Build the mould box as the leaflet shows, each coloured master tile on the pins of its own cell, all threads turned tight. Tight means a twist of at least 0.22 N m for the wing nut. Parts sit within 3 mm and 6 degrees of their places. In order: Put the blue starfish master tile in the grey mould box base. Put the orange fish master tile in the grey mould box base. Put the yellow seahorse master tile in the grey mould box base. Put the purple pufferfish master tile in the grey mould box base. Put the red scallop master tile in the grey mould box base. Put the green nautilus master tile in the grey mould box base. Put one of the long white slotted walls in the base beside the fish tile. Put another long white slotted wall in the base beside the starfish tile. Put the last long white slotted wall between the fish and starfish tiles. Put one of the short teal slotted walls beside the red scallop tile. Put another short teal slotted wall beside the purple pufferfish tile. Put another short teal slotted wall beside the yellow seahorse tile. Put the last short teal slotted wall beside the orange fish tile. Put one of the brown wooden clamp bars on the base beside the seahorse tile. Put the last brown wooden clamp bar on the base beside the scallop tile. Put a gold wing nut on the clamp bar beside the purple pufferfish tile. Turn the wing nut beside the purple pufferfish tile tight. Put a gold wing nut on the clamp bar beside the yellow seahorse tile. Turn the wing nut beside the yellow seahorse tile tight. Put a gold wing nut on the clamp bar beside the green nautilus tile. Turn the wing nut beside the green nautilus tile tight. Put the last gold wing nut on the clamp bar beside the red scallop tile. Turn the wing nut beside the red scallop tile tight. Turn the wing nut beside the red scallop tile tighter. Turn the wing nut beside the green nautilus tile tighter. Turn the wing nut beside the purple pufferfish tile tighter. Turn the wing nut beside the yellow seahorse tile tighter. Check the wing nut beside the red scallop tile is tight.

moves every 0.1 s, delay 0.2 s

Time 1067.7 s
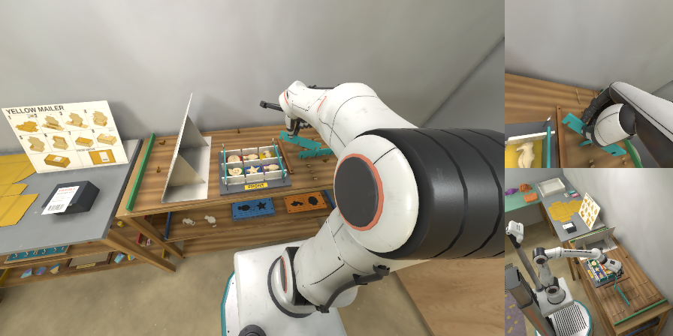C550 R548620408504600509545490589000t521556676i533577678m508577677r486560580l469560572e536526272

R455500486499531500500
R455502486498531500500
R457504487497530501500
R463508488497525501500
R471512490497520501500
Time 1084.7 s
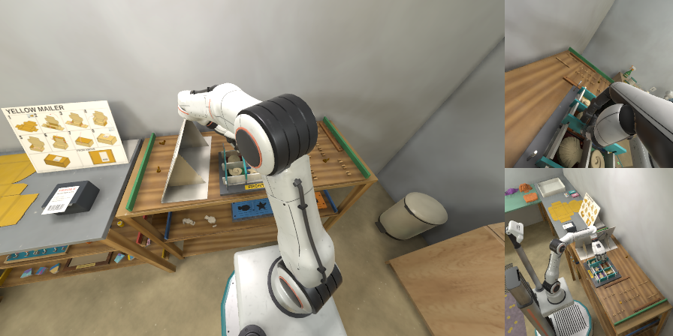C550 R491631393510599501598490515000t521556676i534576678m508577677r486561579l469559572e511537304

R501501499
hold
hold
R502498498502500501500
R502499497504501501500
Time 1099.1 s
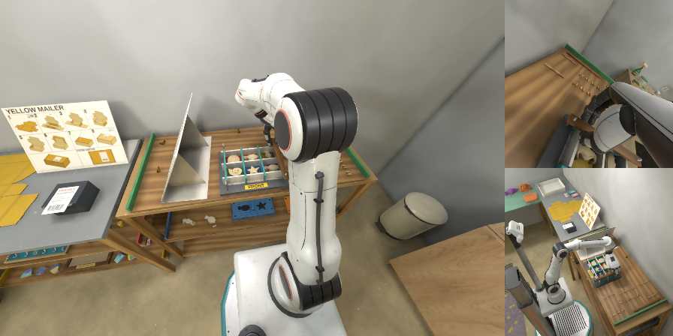C550 R530635409499600497599502513024t521542677i534588678m510589678r486560580l469559573e526536308

hold
Rr500499506l501498504
Rr500500503l501500502
Rl501500502
hold
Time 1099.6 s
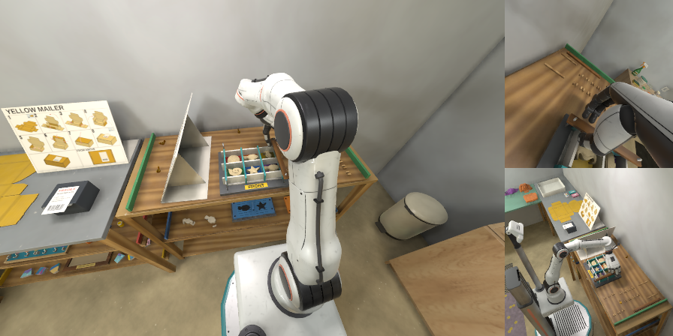C550 R530635409499600497599502513032t521539677i534593678m510593678r486557592l469556583e526536308

R501498499t500498500i500503500m499503500
R502492499t500492500i500508500m499509500
R505485500t500488500i500512500m500513500
R514481503
R524481508501500500500
R536487512
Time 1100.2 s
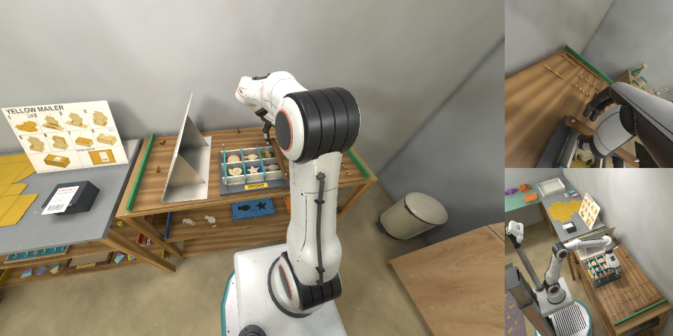C550 R531632409499600497599502513048t521532677i533601678m509602678r486557594l470556584e527535307

R546493515
R552497517
R552499517
R554500518501499499500
R554500518
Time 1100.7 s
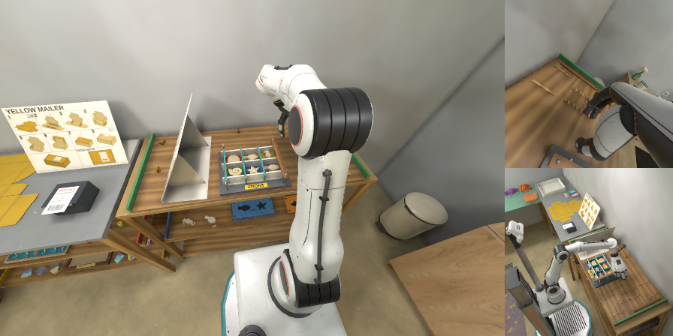C550 R549626416498600497599502513058t521527677i534606678m509606678r486557594l470556584e532536309

R553499517
R554499518502500499500
R554499518
R553499518
R553499518502499498500
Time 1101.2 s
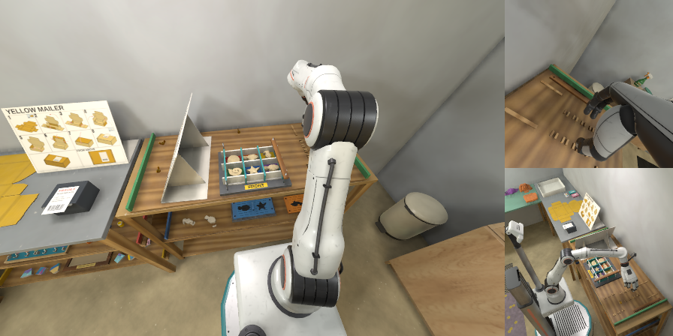C550 R581626427498600497599503514058t521527677i534606678m509606678r486557594l470556585e541541318

R553500518
R553500518
R553501518502500499500
R547507517
R541515514
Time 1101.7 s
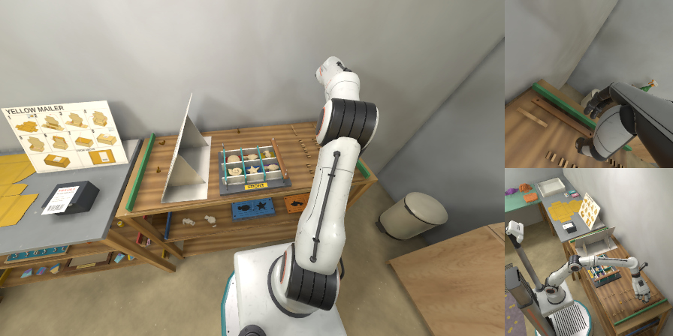C550 R611626438498600498599502515058t521527677i534606678m509606678r486557594l470556585e553552330

R527523510
R516525506
R506522503
R501516501
R499508500
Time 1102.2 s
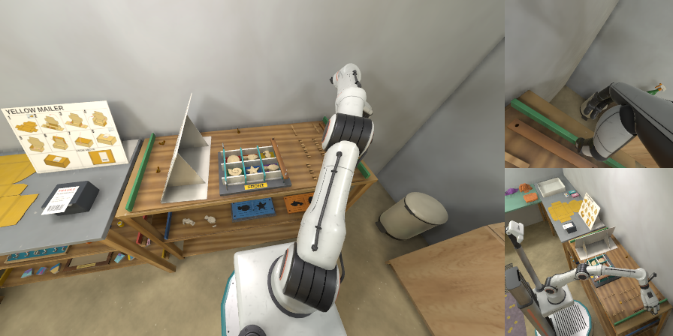C550 R630636445498600498599502516058t521527677i534606678m509607678r486557594l470556585e563566338

hold
hold
hold
hold
R499498499
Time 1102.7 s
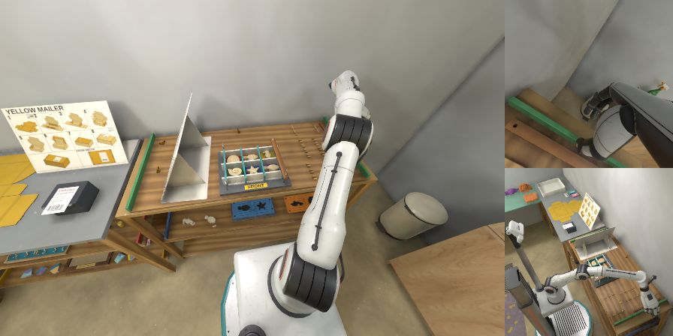C550 R631641445499600499599501515058t521527677i534606678m509607678r486557594l470556585e563567339

R498498499
hold
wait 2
R499505500
R499512500501499499500
R499515499
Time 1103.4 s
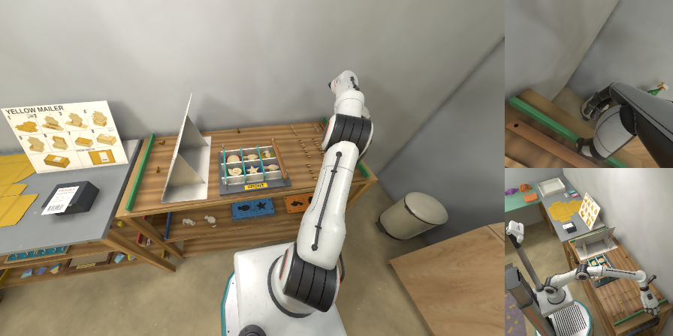C550 R630640445499600499599501515058t521527677i534606678m509607678r486557594l470556585e563566339

R499512499
R500511499
R499510499
R497506499
R494503498
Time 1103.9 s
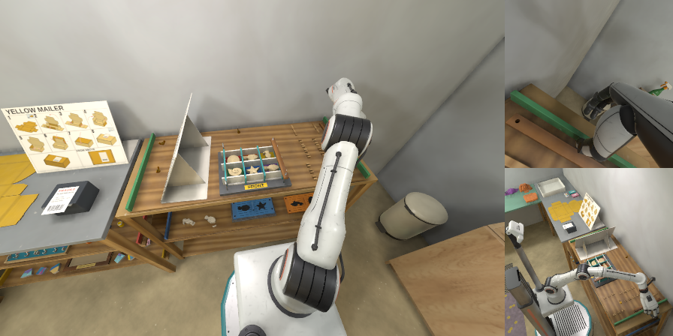C550 R630648445500600500599500516058t521527677i534606678m509607678r486557594l470556585e563567339

R490501497
R487500497
R485499497
R485499497
R488497497
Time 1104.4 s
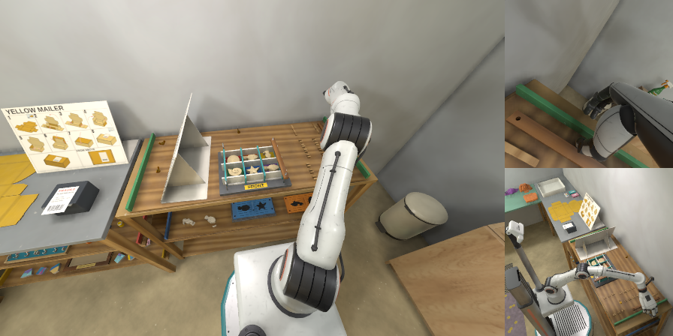C550 R626650445500600500599500516058t521527677i534606678m509607678r486557594l470556585e561565338

R491493497
R494486498
R496480499
R497480499
R497484499
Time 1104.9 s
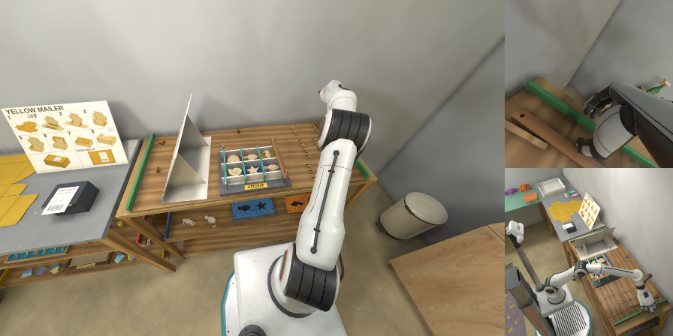C550 R621647444500600500599500516058t521527677i534606678m509607678r486557594l470556585e558561336

R498491498
R499496499
hold
hold
R492499502500501500500t500504500i500497500m500497500
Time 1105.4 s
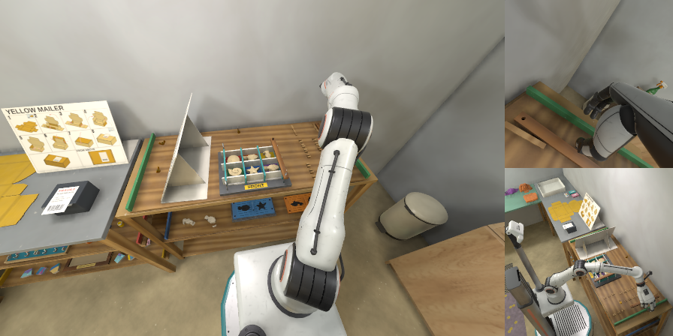C550 R620641444500600500599500516058t521527677i534606678m509607678r486557594l470556585e557560335

R483499507500502500500t500510500i500492500m500491500
R475500511500503499500t500512500i500488500m500487500
R472501512499504499500t500505499i500498500m500498499
R475504511499503500500t501515496i499493498m499493497r500500497l500500497
R484505507500502500500t500502500i500497500m500497500r500500501l501500500
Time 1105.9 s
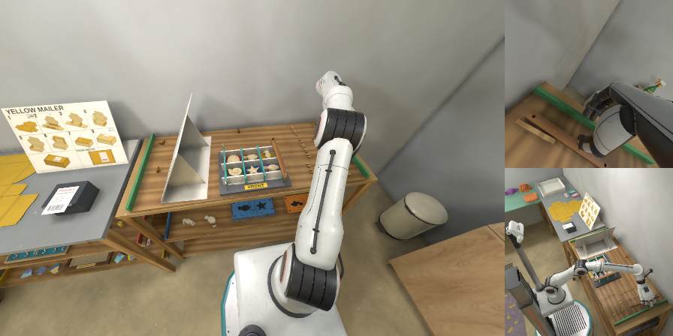C550 R614641447500600500599500513040t521536677i534598678m509598678r486557594l470556585e555562338

R493503502t500506499i500494499m500494499r500500499l500500499
Rt501516496i499490498m500491497r500501496l500501497
Rt500498500i500501500m500500501r500500501l500500501
Rt499490503i501504502m500504503
Ri501506502
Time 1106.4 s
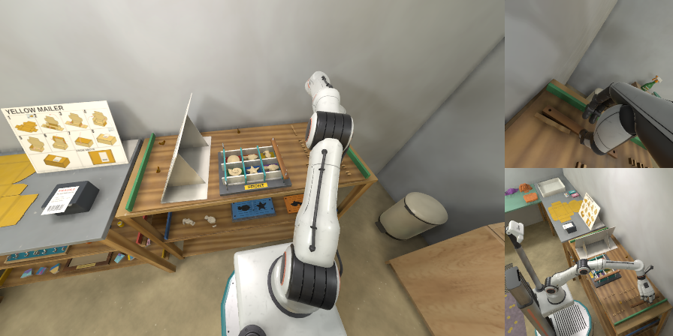C550 R606643450501600500600499510018t522550674i533589676m509589676r486558591l470556582e552566341

Rm500502500
R500502499
R500508499
R500513500
R500515500
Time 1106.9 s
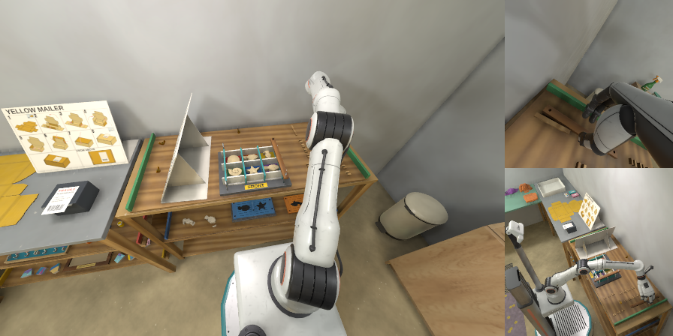C550 R606643450501600500599499510032t521540677i534593678m509593678r486557594l470555585e552566341

R499513499
R499510499
R499507499
hold
hold
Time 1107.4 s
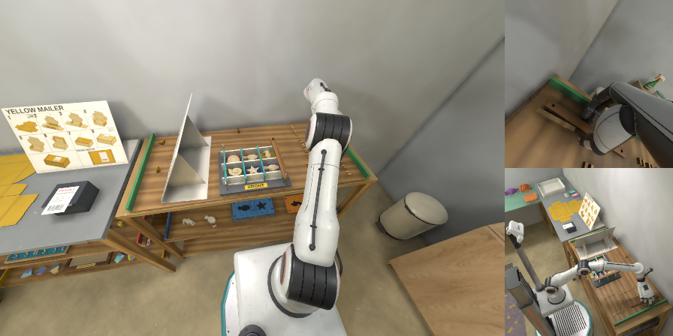C550 R606651450501600499599499510032t521540677i534593678m509593678r486557594l470555585e552567342

Rt500504500i500497500m500498500
Rt500506500i500495500m500495500
Ri500494500
Rt501506500i500494500m500495500
Rt501506500i500494500m500495500
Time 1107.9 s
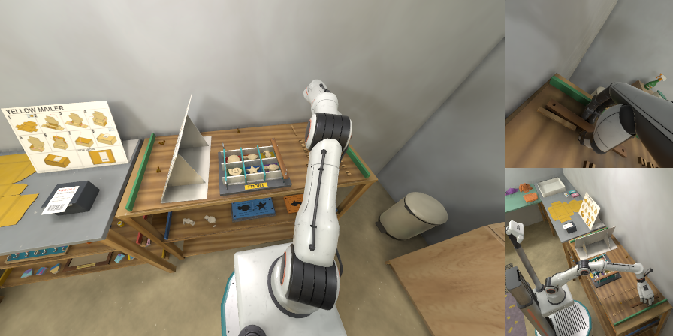C550 R606651450500600500599500510025t521543677i534589678m509590678r486557594l470555585e552567343

Rt500506499i500499499m500495500
Rt501508498i499496499m500498499
Rt502521493i498489496m499492496r500500497l500500497
Rt504533487i497483494m499486493r500500496l501500496
Rt504536485i497481493m499484492r500500496l501501496
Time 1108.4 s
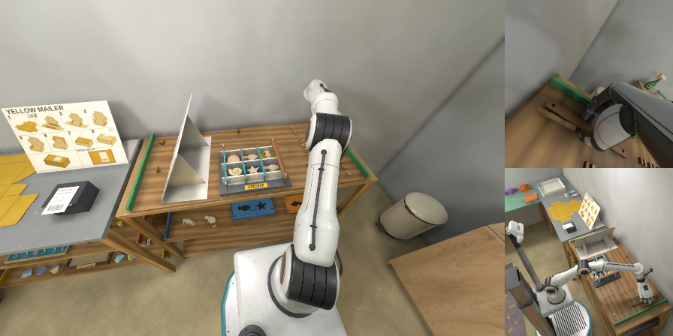C550 R606651450500600500599500510018t521546677i534586678m509586678r486557594l470555584e552568343

Rt504535486r500500496l501501496
Rr500500496
Rr500501496l501501497
Rr500501496l500501497
hold
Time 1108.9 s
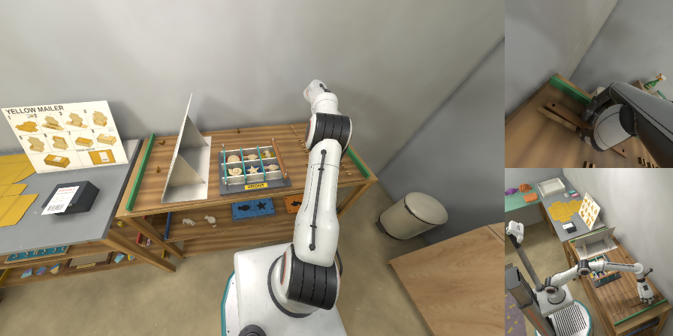C550 R606651450500600500599500510015t521548676i534585678m509585677r486557587l470557578e552568343

R500499499r499501496l500501497
R500493499
R500484499
R500471499r500502498l500501498
R499463498
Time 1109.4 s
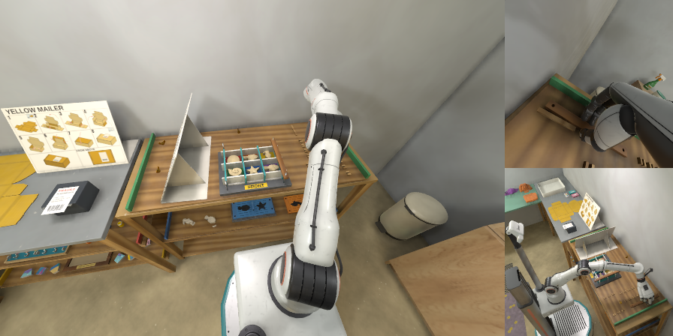C550 R606650450501600500599500510015t521548676i534585678m509585677r486559581l470558574e552567342

R496457497500498500500
R492458494500494500500
R482464489500488500500
R472473484500481500500
R464483480500476500500
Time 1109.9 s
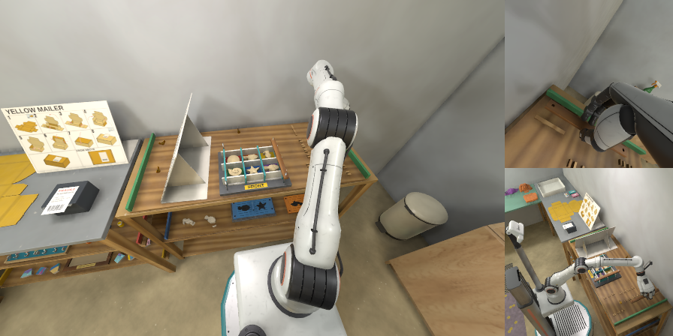C550 R603630449501600500599499517015t521548676i534585678m509585677r486560580l469559572e551561338

R460492476500473500500
R455498474500471500500
R452499473500469501500
R452499473500468501500
R451499472500467501500
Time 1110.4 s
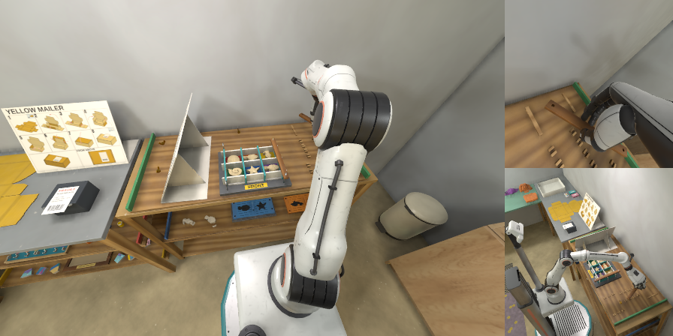C550 R582624437502600500579499562015t521548676i534585678m509585677r486560580l469559572e544539315

R453499473500468502500
R455499474500469502500
R458499475500470502500
R458499476500471502500
R460499478499473502500
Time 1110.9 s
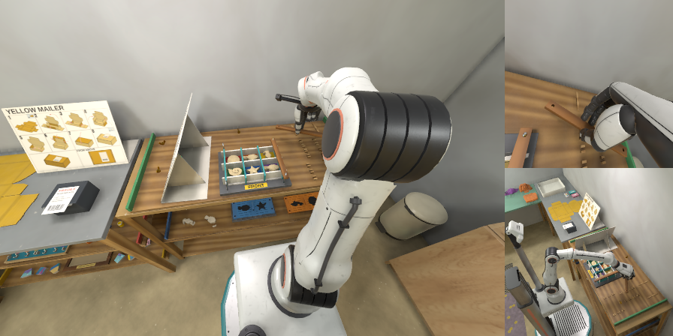C550 R556624423502600501528499596015t521548676i534585678m509585677r486560580l469559572e540530293

R460499478499473502500
R458499477499471502500
R457500476499470503500
R453500474499468503500
R452499474499468502500
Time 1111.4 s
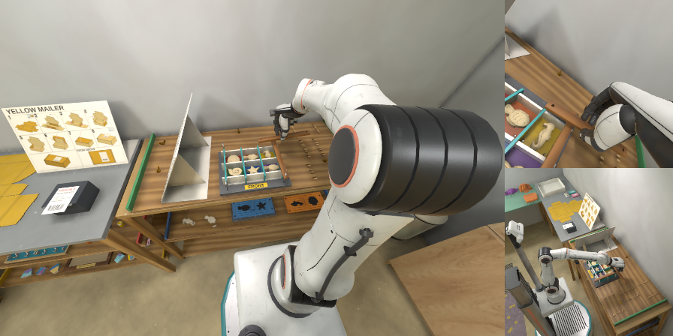C550 R534624410502600501474500597015t521548676i534584678m509585677r486560580l469559572e538527282

R451499474499467502500
R452500474499467502500
R452500473498467502500
R452499474498467502500
R451499474498467502500
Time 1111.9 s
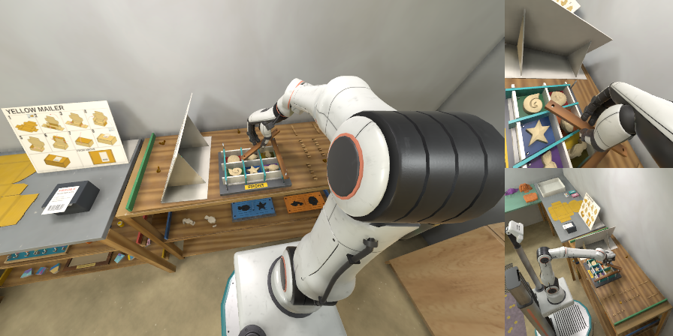C550 R507624395501600502423500564015t521548676i534584678m509585677r486560580l469559572e537527279

R453500474498468502500
R455500475498469502500
R460501478498472502500
R466502482498477501500
R475504487498483501500
